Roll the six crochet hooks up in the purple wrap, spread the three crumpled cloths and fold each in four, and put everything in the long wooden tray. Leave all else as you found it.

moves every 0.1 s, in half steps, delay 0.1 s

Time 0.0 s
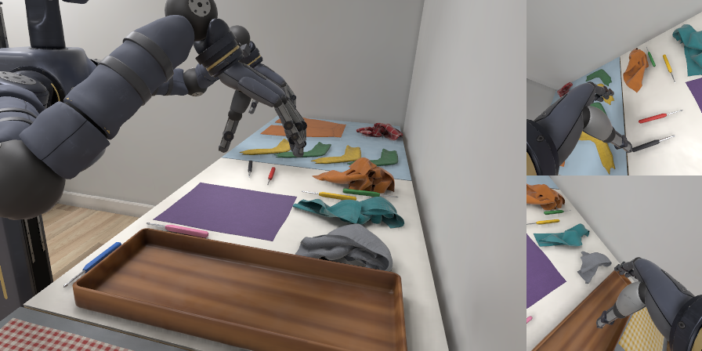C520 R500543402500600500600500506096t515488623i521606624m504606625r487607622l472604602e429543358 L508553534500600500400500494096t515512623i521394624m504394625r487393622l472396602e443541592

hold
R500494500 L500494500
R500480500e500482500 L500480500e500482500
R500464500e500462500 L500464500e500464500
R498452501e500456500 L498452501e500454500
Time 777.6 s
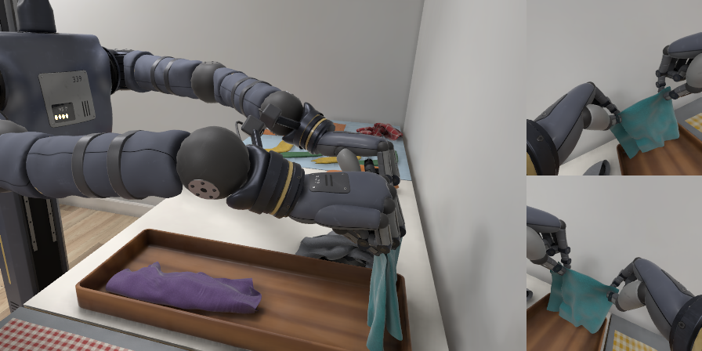C520 R537556348555582518583449479000t516538623i517554624m507545563r490543556l478542551e416539369 L545556376535582454419551528000t514461626i517447626m506455563r490457556l478458551e471527477

hold
L501500502
hold
hold
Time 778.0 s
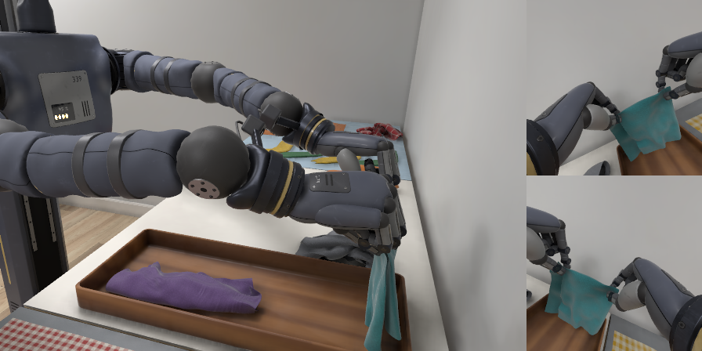C520 R537556348555582518583449479000t516538623i517554624m507545563r490543556l478542551e416540369 L545556376536581454419552528000t514461626i517447626m506455563r490457556l478458551e471527477

hold
hold
hold
hold
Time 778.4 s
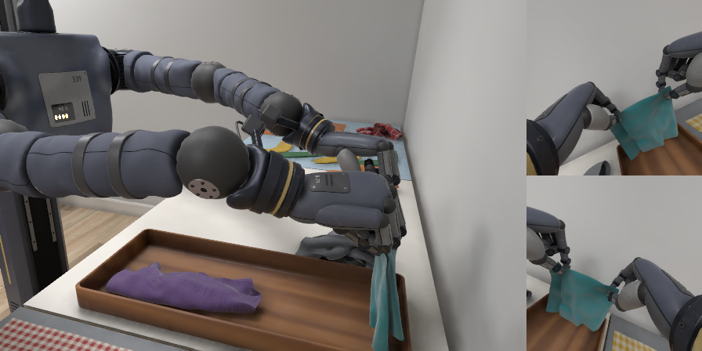C520 R537556348555582518583449479000t516538623i517554624m507545563r490543556l478542551e416540369 L545556376536581454419552528000t514461626i517447626m506455563r490457556l478458551e471527477

hold
hold
hold
hold
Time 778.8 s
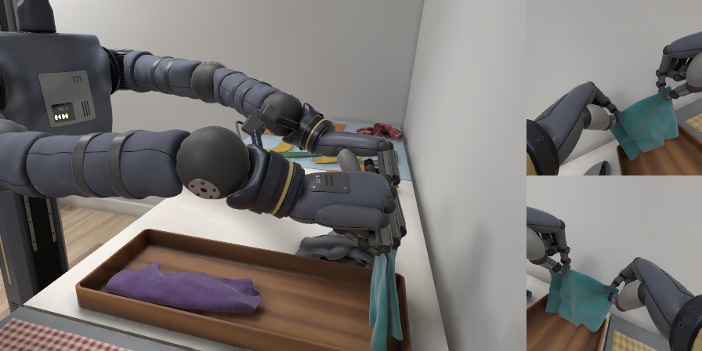C520 R537556348555582518583449479000t516538623i517554624m507545563r490543556l478542551e416540369 L545556376536581454419552528000t514461626i517447626m506455563r490457556l478458551e471527477

hold
hold
hold
hold
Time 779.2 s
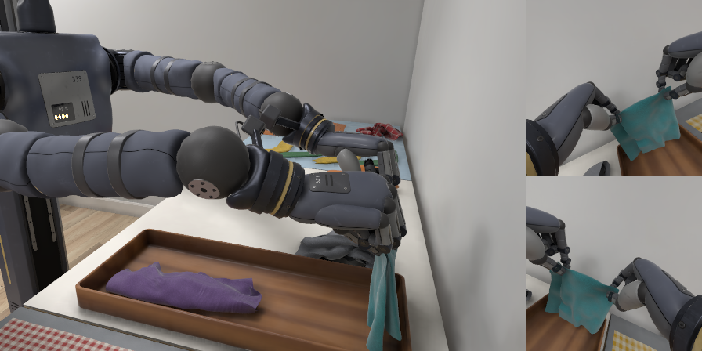C520 R537556348555582518583449479000t516538623i517554624m507545563r490543556l478542551e416540369 L545556376536581454419552528000t514461626i517447626m506455563r490457556l478458551e471527477

hold
hold
hold
hold
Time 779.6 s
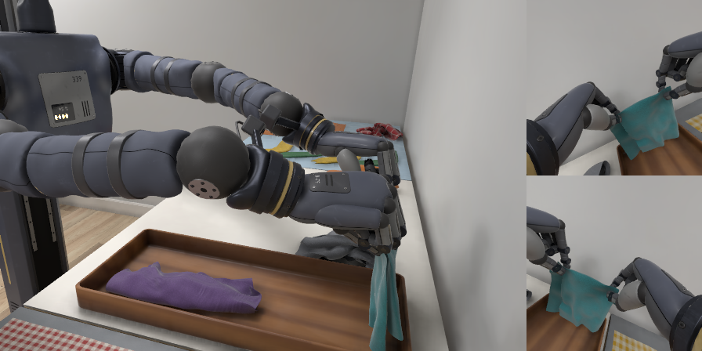C520 R537556348555582518583449479000t516538623i517554624m507545563r490543556l478542551e416540369 L545556376536581454419552528000t514461626i517447626m506455563r490457556l478458551e471527477

hold
hold
R507500497498500496500 L508500499501500497500
R515502495499500494500 L515500495499500494500
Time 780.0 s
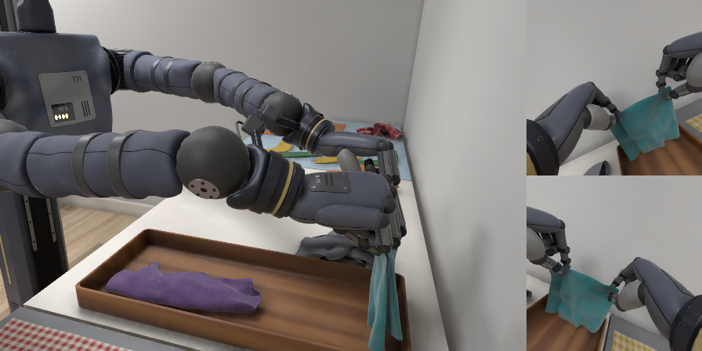C520 R538556348556581517582447479000t516538623i517554624m507545563r490543556l478542551e417539370 L547556376537581454420553529000t514461626i517447626m506455563r490457556l478458551e471527476

R515504495499500492500 L515502495497500493500
R512504497497500493500 L510504498497500493500
R507504497497502493500 L504504500497500493500
R502504499499502494500 L500506500497500493500
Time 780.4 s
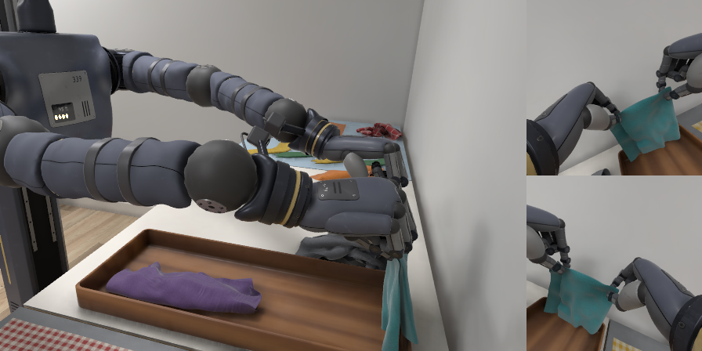C520 R541557347561578516579442479000t516538623i517554624m507545563r490543556l478542551e420540373 L549557375541578452423558527000t514461626i517447626m506455563r490457556l478458551e469529474

R496508502499500498500 L496510502499500498500
R490512502500500504500 L493514503502498504500
R485518505501500506500 L486518504504498505500
R481520506501500506500 L481520506505500507500
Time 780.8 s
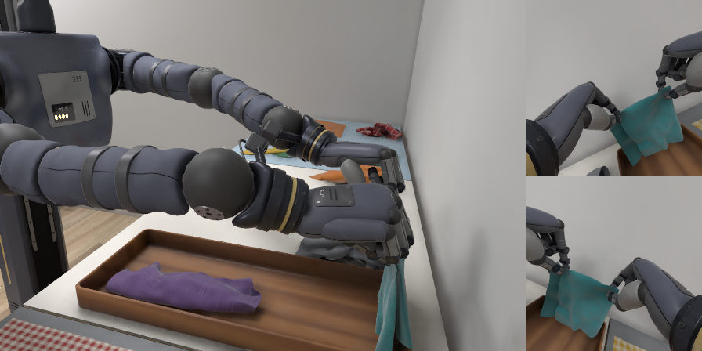C520 R539559347559579516580444479000t516538623i517554624m507545563r490543556l478542551e417543370 L547560375541579454422556527000t514461626i517447626m506455563r490457556l478458551e470530476

R477520508501500508500 L477518508504500509500
R475516509502500510500e473502473 L477514508504500509500
R473514508503500512500 L473514508504500509500e514506516
R471514508502500510500 L471514508504500509500
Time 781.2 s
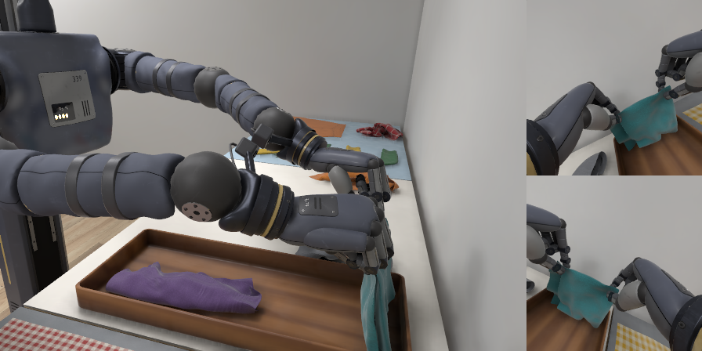C520 R533564349553583517584450478000t516538623i517554624m507545563r490543556l478542551e411544365 L542563377535583456418550529000t514461626i517447626m506455563r490457556l478458551e473530480

R469516509502500510500 L469516509505500511500
R469516509503500512500 L470516511505498511500
R469516509503500512500 L469518509505500511500
R467520510500500511500 L467520510504500509500
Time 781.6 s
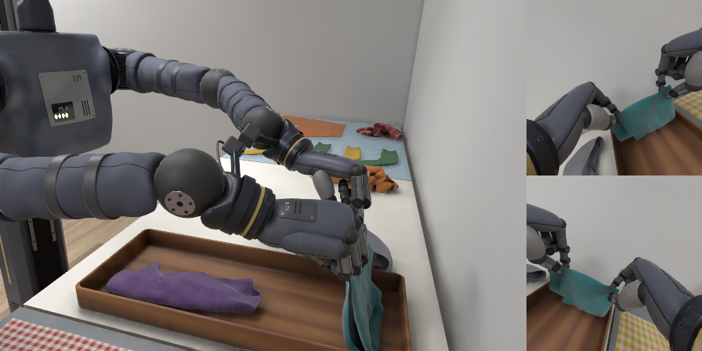C520 R525568351546587518588458477000t516538623i517554624m507545563r490543556l478542551e405545360 L534568380528587460414542530000t514461626i517447626m506455563r490457556l478458551e476531484

R465522511500500511500 L465522511504500509500
R464524512502500510500 L465522511505500511500
R464524512502500510500 L465524511505500511500
R467522510502500510500 L465524509504500509500e506498508
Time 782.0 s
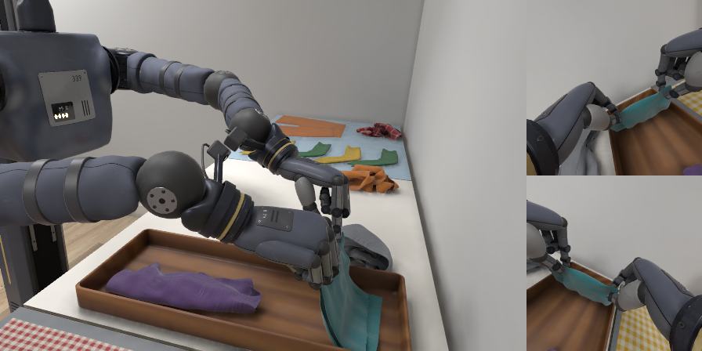C520 R517573354539590519591465477000t516538623i517553624m507545563r490543556l478542551e398547356 L526573382522590462411534531000t514461626i517447626m506455563r490457556l478458551e477533487

R479514507501500508500 L479514507502500505500e504498505
hold
L500500500
L500500500
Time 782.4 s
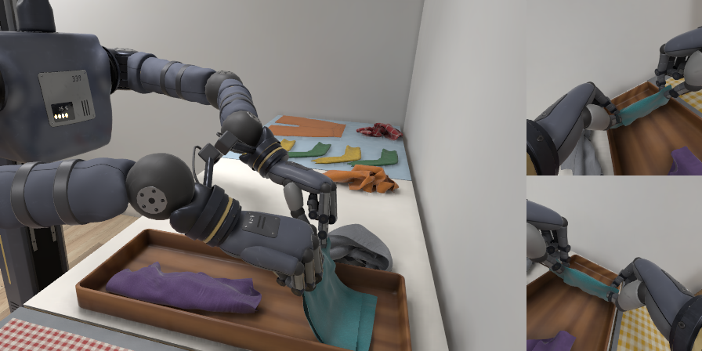C520 R516575354537591519592468476000t516538623i517553624m507545563r490543556l478542551e396547355 L524575382520591463411533532000t514461626i517447626m506455563r490457556l478458551e478533488

hold
hold
hold
R501498502
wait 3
R485512505502500504500 L485510505502500505500
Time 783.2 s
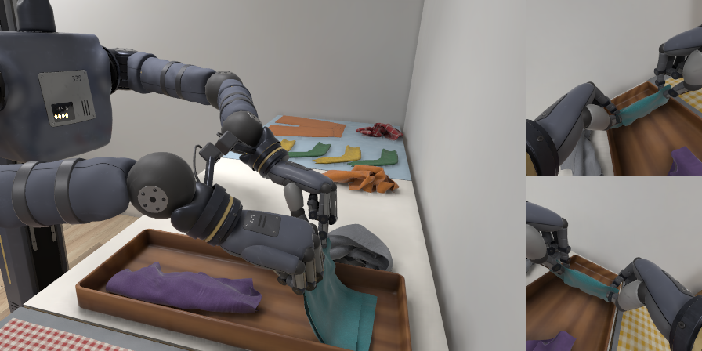C520 R516575354537591519592468476000t516538623i517553624m507545563r490543556l478542551e396547355 L524575382520591463411533532000t514461626i517447626m506455563r490457556l478458551e478533488

R471522508501500508500 L469522509506498508500
R466526508500500511500 L465528509506498508500
R469526509500500511500 L468526507506500508500
R472526510501500513500 L474524509505500511500
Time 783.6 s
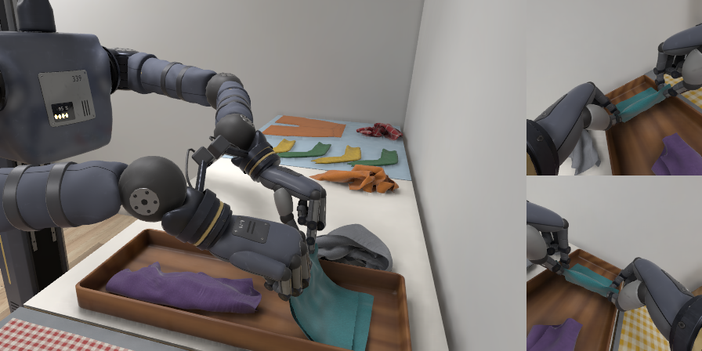C520 R510579356532593520593473476000t516538623i517553624m507545563r490543556l478542551e392549353 L518579384515593466409527532000t514461626i517447626m506455563r490457556l478458551e478535489

R475524509500500511500 L475524509505500511500
R477522508501500508500 L476524506504500509500
R478522505503500507500 L479522507502500505500
R480522504503500507500 L479520507502500505500e502502504
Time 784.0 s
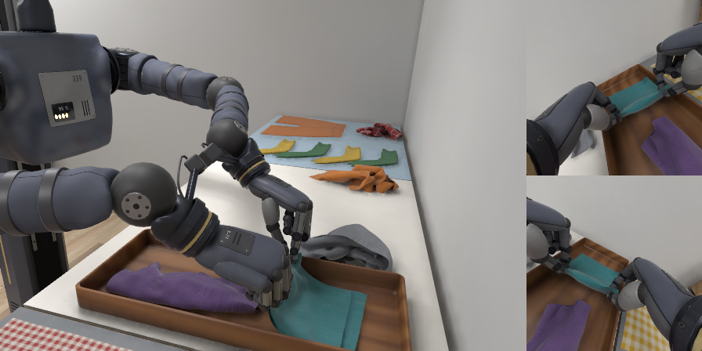C520 R504585358524595521595481476000t516538623i517553624m507545563r490543556l478542551e389550352 L511585386509595469407519532000t514461626i517447626m506455563r490457556l478458551e478537490

R481522506501500506500 L483520505502500505500
R483520505501500506500 L485520505502500505500
R486518504501500506500 L486518504502500505500
R493510503 L493510503502500504500
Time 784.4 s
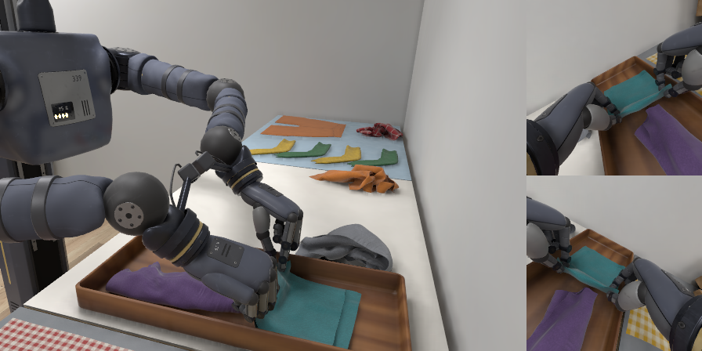C520 R500590359520596521596486475000t516538623i517553624m507545563r490543556l478542551e387551352 L508590387505596471407514533000t514461626i517447626m506455563r490457556l478458551e478538490

hold
hold
hold
L500500500
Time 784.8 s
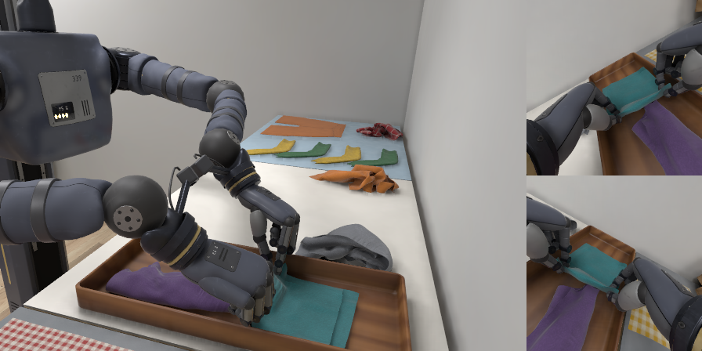C520 R499590359519596521596486475000t516538623i517553624m507545563r490543556l478542551e387551352 L507590387504596471407514533000t514461626i517447626m506455563r490457556l478458551e478539490

hold
hold
hold
hold
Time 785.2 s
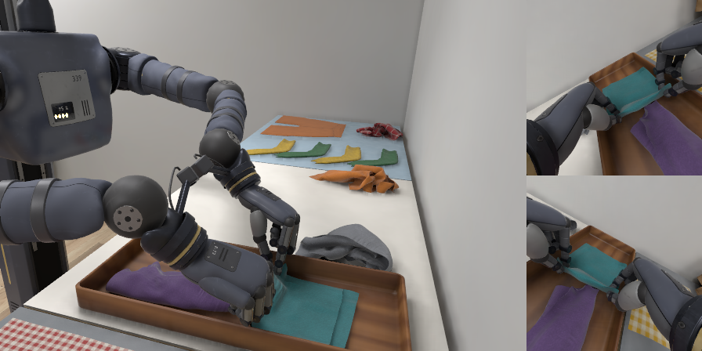C520 R500590359519596521596486475000t516538623i517553624m507545563r490543556l478542551e387551352 L508590387504596471407514533000t514461626i517447626m506455563r490457556l478458551e478539490

R500506500 L498504501
R500510500 L498510501
R498512501e497500499 L500514500
R498512501t501513496e495498498 L500512500t503478492
